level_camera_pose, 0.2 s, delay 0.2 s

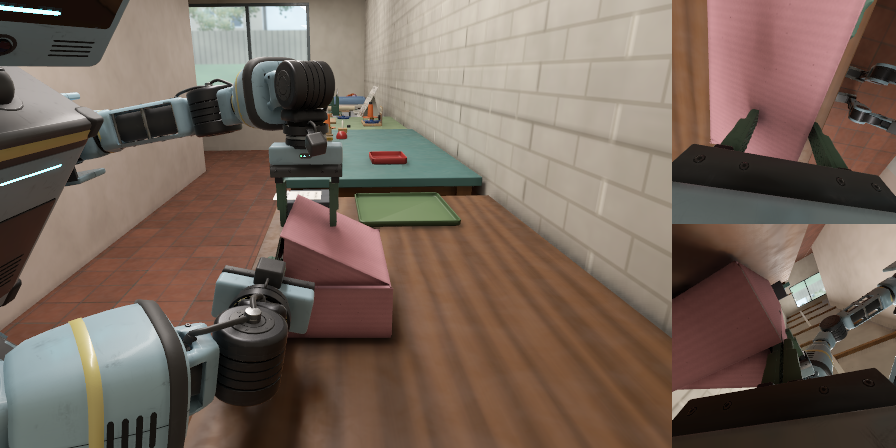R -88 255 567, -1 2 100, -97 -23 -1, 2. L -47 224 692, 0 100 -1, -100 0 0, 69. Base. Camera 358, 0 32 95, 100 1 0
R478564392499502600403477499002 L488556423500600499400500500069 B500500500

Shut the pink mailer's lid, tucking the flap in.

R480563392499500600402480499000 L489558423499600500400499499062
